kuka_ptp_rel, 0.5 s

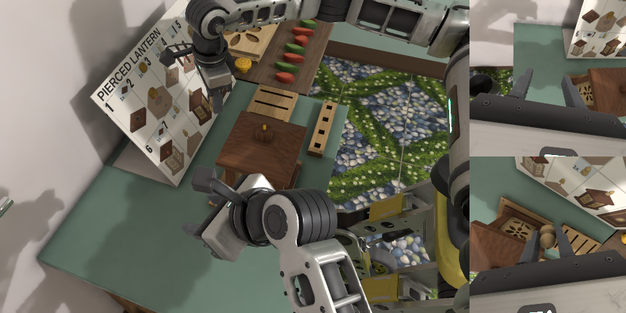R joints 93 11 -82 62 -92 99 12, 539 -53 196, 0 0 -100, 63 -78 0, 29. L joints 87 78 -70 132 -107 69 42, 444 246 267, 67 -20 -71, -29 -96 0, 54. Torso joints 368. Base. Camera 310 463 746, 20 -56 -80, -95 -31 -2

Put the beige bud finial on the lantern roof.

R: PTP_REL {A1 3.72, A2 1.31, A3 1.19, A4 11.24, A5 4.99, A6 2.73, A7 -9.09}
R: GRIP(0.1)
L: PTP_REL {A1 0.03, A2 0.05, A3 0.04, A4 -0.05, A5 0.11, A6 -0.01, A7 -0.09}
